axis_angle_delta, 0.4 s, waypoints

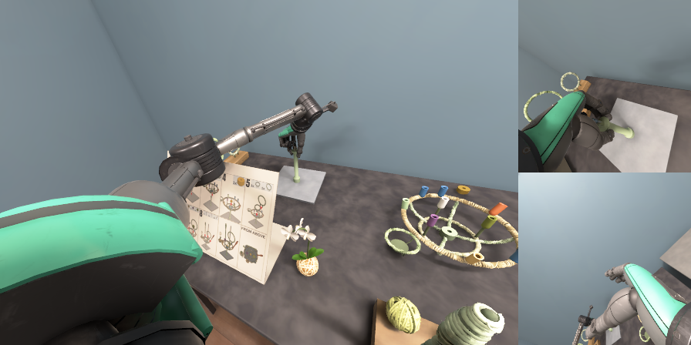R 471 -223 535, 12 99 4, 99 -12 -5, 96, tips 15 -12 123, 21 106 124, 4 106 125, -13 107 122, -28 104 102. L 635 472 155, 0 -1 -100, -31 -95 1, 16, tips 15 -29 125, 24 -59 126, 6 -61 125, -10 -40 66, -22 -39 60. Base. Head 48 28. Camera 152 68 521, 48 66 -57, 73 -67 -15

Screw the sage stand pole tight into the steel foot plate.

right position: 0.0 0.0 0.0
left position: 0.0 0.0 0.0; rotation: 0.00 -0.02 -1.00 18.9; gripper: 0.0; thumb: 0.2 -2.1 -0.6; index: -0.2 0.9 -0.4; middle: 0.0 0.8 -0.4; ring: 0.0 0.0 -0.2; little: 0.1 0.0 -0.2
base: 0.0 0.0 0.0
head: -0.1 0.0
